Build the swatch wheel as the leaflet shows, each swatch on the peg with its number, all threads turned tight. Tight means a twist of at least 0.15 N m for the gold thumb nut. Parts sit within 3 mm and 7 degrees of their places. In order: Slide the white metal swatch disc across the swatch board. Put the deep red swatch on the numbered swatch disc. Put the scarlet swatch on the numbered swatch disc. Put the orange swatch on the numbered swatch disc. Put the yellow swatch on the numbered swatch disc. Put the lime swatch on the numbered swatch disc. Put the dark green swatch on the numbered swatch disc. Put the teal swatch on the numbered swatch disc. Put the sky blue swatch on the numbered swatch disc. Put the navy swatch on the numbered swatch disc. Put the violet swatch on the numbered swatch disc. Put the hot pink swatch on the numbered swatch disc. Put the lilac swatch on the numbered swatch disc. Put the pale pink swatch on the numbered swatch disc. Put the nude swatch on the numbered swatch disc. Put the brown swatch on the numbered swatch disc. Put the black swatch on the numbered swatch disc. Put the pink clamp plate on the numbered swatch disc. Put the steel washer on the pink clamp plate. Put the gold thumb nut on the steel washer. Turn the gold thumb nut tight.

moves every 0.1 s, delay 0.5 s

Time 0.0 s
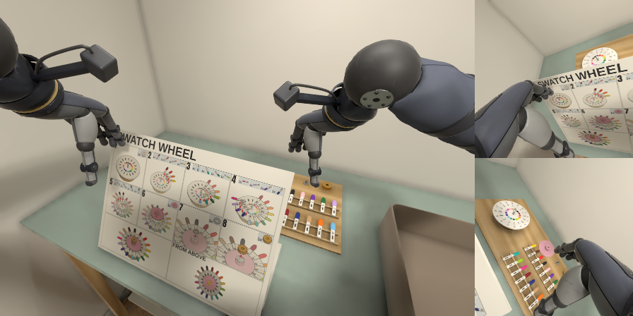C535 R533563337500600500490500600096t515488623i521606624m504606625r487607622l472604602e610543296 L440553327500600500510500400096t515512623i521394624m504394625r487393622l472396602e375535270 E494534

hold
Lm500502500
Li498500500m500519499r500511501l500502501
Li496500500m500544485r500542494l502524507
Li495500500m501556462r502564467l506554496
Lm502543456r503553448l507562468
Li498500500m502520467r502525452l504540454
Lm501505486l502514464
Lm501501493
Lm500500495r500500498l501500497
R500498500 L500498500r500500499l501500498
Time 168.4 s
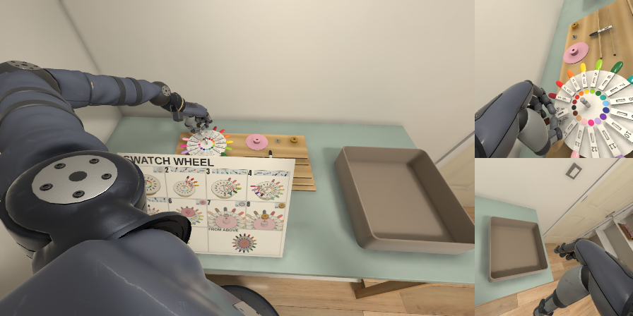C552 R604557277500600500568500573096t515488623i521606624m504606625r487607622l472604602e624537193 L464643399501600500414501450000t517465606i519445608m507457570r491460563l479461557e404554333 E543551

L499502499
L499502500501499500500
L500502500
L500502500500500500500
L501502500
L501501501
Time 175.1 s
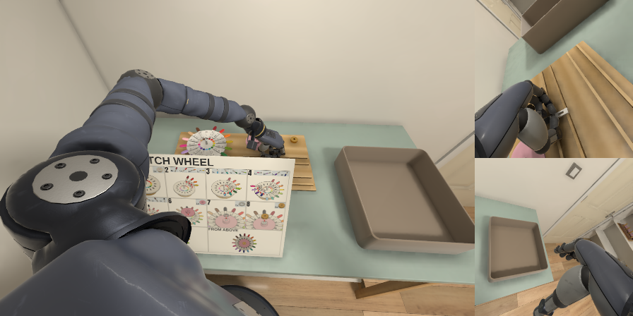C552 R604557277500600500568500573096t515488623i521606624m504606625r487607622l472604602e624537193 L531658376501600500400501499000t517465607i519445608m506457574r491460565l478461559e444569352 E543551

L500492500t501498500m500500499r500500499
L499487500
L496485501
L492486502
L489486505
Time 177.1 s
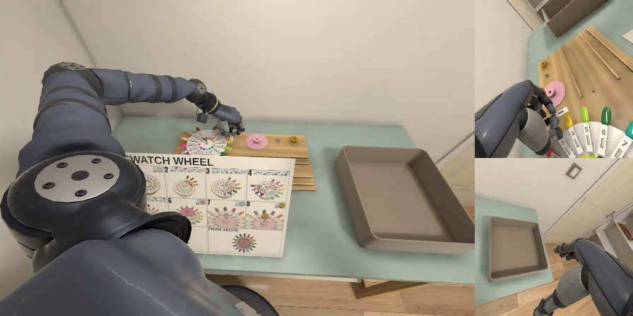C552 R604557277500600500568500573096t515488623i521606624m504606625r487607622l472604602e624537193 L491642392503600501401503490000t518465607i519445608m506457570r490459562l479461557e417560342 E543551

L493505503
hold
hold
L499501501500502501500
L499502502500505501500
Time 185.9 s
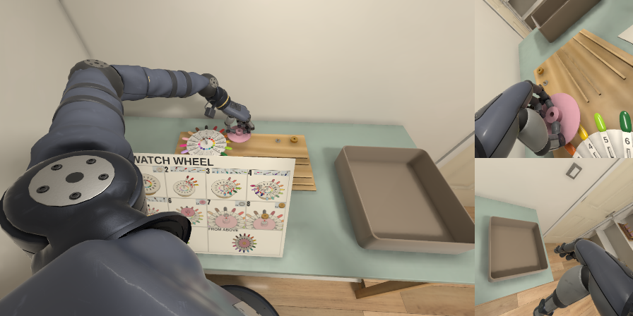C552 R604557277500600500568500573096t515488623i521606624m504606625r487607622l472604602e624537193 L498641393500600501400500504013t517473607i518434609m506456567r490459560l479460554e424560346 E543551

L490508498t499500500i500503499m500500501r499500500l500500501
L496504499m500501502r500501502
L499501500t500500499m500501503l501501502
Lt500499499
hold
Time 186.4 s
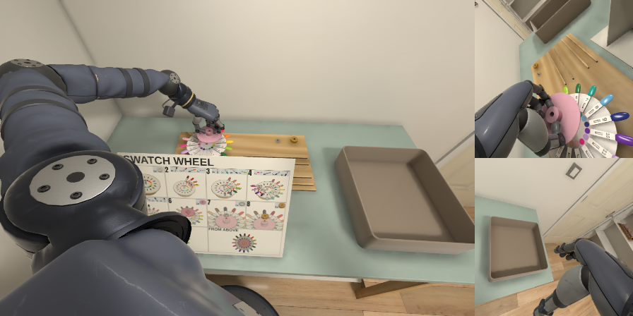C552 R604557277500600500568500573096t515488623i521606624m504606625r487607622l472604602e624537193 L473636386502600500400502504013t518473606i518435608m506456564r490458558l478459552e405554334 E543551

L500501500500500501500
L501503500499500502500
L501503499
L500502499
L500502500
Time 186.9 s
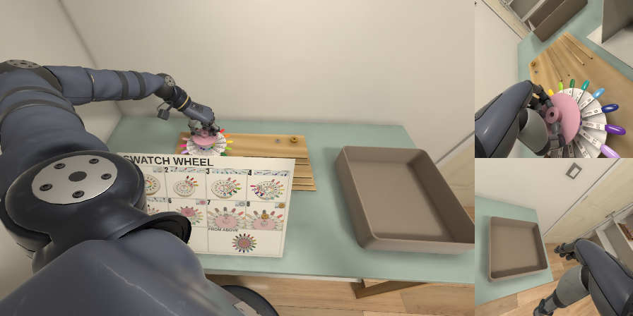C552 R604557277500600500568500573096t515488623i521606624m504606625r487607622l472604602e624537193 L470638385501600500400501504013t517474607i517435608m506456567r490459559l478459554e404554333 E543551

L500502500
L500502500
L500502500
hold
hold
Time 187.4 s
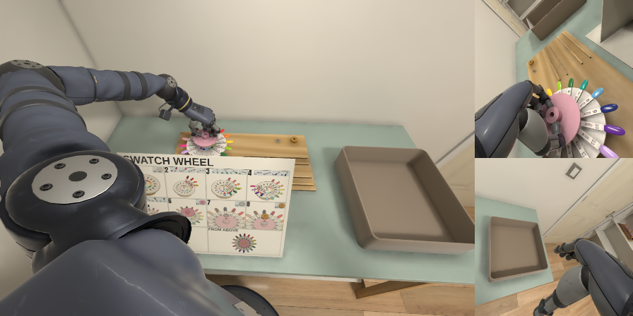C552 R604557277500600500568500573096t515488623i521606624m504606625r487607622l472604602e624537193 L470639385500600499400500504013t517474607i517435608m506456567r490459559l479460554e405555334 E543551

hold
L500504500
L500509500
L500511500
L500511500
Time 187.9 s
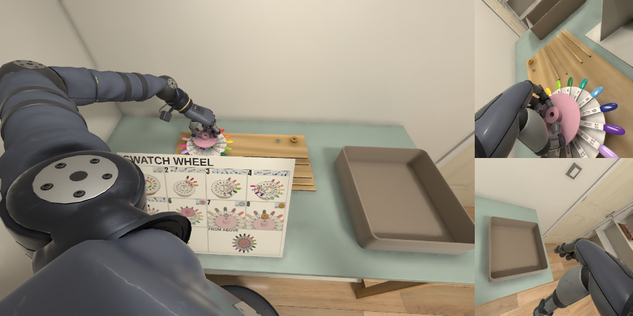C552 R604557277500600500568500573096t515488623i521606624m504606625r487607622l472604602e624537193 L470640385500600499400500504013t517474607i517435608m506456567r490459559l479460554e406555334 E543551

L500509500
L500507499
hold
hold
L500500500
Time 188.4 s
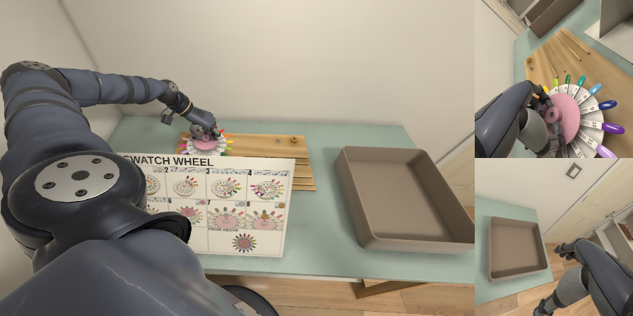C552 R604557277500600500568500573096t515488623i521606624m504606625r487607622l472604602e624537193 L470644385500600499400500504013t517474607i517435608m506456567r490459559l479460554e407556335 E543551

hold
Lm500500501r500500501l500500501
Lt500499500i500501500m500500501r500500501l500500501
Lt500501500i500499500m500500499r500500499l500500499
Lt500503500i500498500m500500499r500500499l500500499
Lt500504501i500497500
Lt499504501i499497500
Lt499501500i499496500m500500501r500500501l501500501
Lt500500499
L500498500i500497500
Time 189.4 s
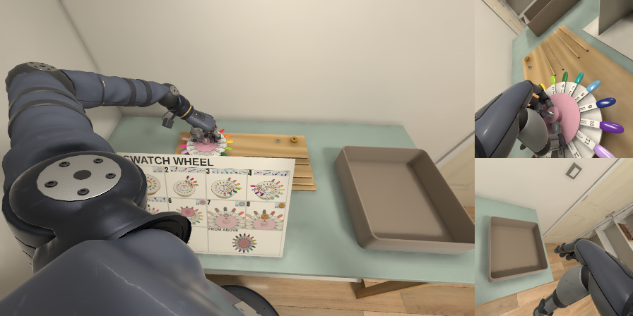C552 R604557277500600500568500573096t515488623i521606624m504606625r487607622l472604602e624537193 L470646385500600499400500504013t517474607i517434608m506456568r490459560l478460555e408557336 E543551

L500491500m500500501
L502482501i500500499m500500502r500500502l500500502
L513477503m500500504
L527478505t500499500i500501500m500500505r500500503
L544488508l500500502
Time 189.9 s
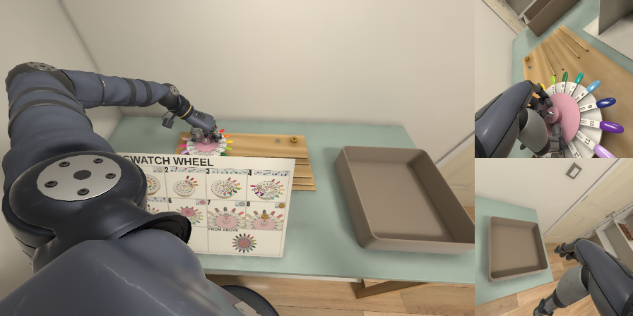C552 R604557277500600500568500573096t515488623i521606624m504606625r487607622l472604602e624537193 L470646385500600499400500504020t516478607i517430608m506456568r490459560l479460554e408557336 E543551

L555499511r500500502e533507524
L560507512m500500501r500500502l500500502
L560511512
L559514511501500499500
L558516511r500501501l501501501
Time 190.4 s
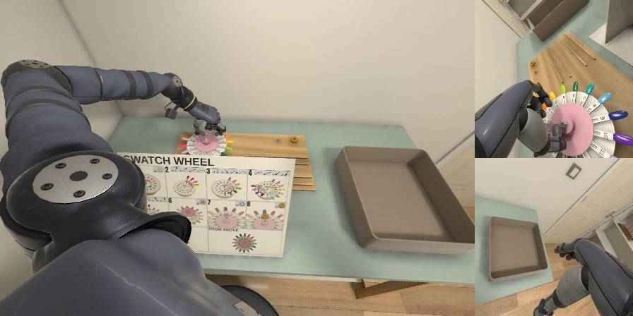C552 R604557277500600500568500573096t515488623i521606624m504606625r487607622l472604602e625537193 L476637387500600499400500504020t517477607i517429607m506456572r490459562l478460556e408556336 E543551

L557518511e555514514
L556518510r500501501
L550517510
L541517508
L528516505
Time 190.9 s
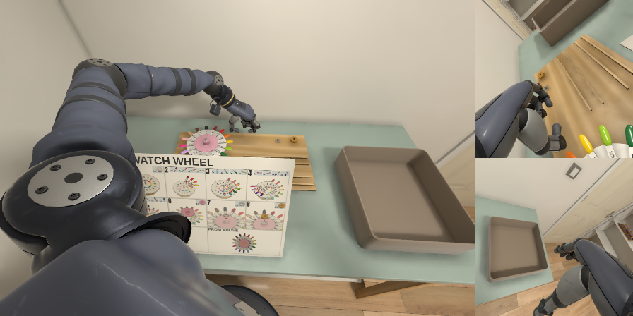C552 R604557277500600500568500573096t515488623i521606624m504606625r487607622l472604602e624537193 L508641393500600499400500505019t517476607i517429608m506456574r490459565l478460559e431562349 E543551

L516514503
L507508502
hold
hold
hold
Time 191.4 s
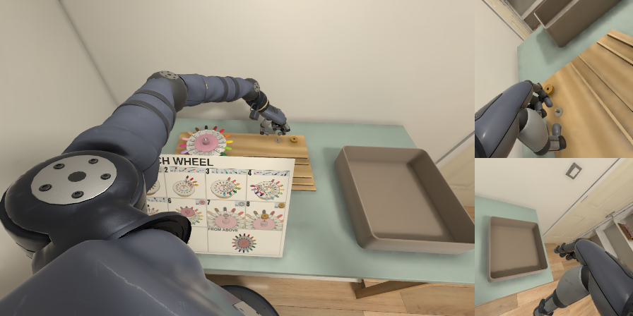C552 R604557277500600500568500573096t515488623i521606624m504606625r487607622l472604602e624537193 L537650398500600499400500505019t517476607i517429608m506456574r490460566l479461559e461571352 E543551

hold
hold
L500499501
hold
hold
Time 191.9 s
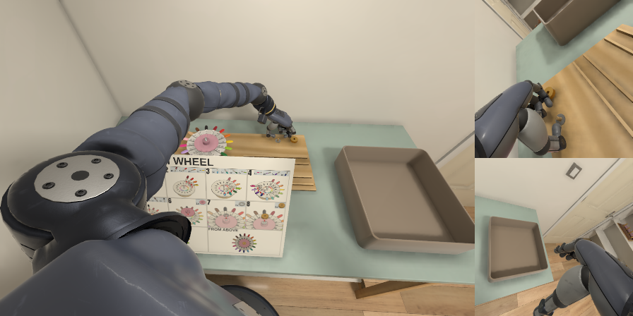C552 R604557277500600500568500573096t515488623i521606624m504606625r487607622l472604602e624537193 L542654399500600499400500505019t517476607i517429608m506456574r490460566l479461559e468575351 E543551

L500500500
hold
L500502500
L500509500
L500515500501499500500
L500514500
L500508500
L500504500
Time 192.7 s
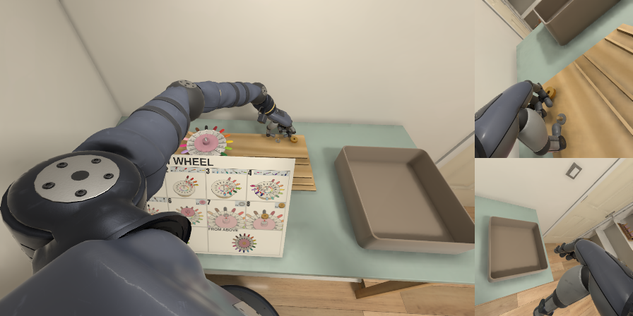C552 R604557277500600500568500573096t515488623i521606624m504606625r487607622l472604602e624537193 L542654399500600500400500505019t517476607i517429608m506456574r490460566l479461559e468575351 E543551

L500503499
hold
hold
L500502500t501495500i501505500
hold
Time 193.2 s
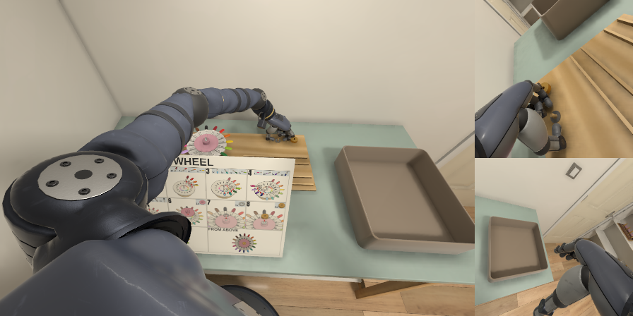C552 R604557277500600500568500573096t515488623i521606624m504606625r487607622l472604602e624537193 L542660399500600500400500504019t517476607i517429608m506456574r490460566l479461559e470578350 E543551

hold
Li500505500
hold
Lt500498500i500505501
Lt500497500i501505501
Lt500497500
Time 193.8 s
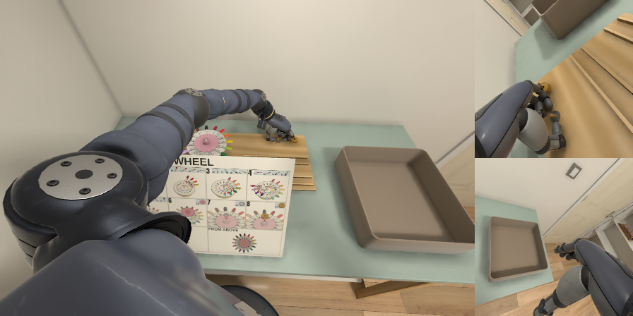C552 R604557277500600500568500573096t515488623i521606624m504606625r487607622l472604602e624537193 L542660400501600500400501504014t517474607i517432607m506456574r490460566l479461559e471579350 E543551

Lt500499500i501505500
Lt500500499i500501499
Lt500498498i500503498m500500499r500500499l500500499
Lt500497498i500503498m500500497r500500497l500500497
hold
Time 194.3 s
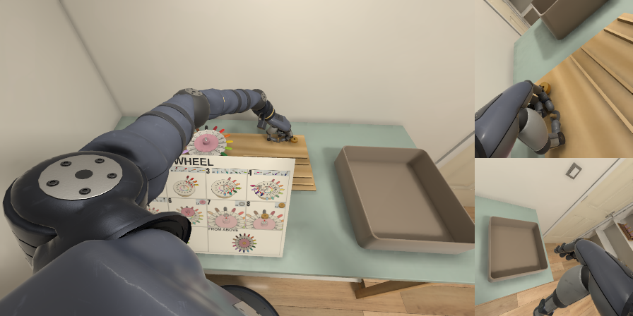C552 R604557277500600500568500573096t515488623i521606624m504606625r487607622l472604602e624537193 L542660400501600501400501504009t518471607i518438608m506456574r490460566l479461559e471579350 E543551

Lm500500497r500500497
Lm500500497r500500497l501499498
Lm500500497l501499498
L499499500
L499495499m500500498r500499498l500499498
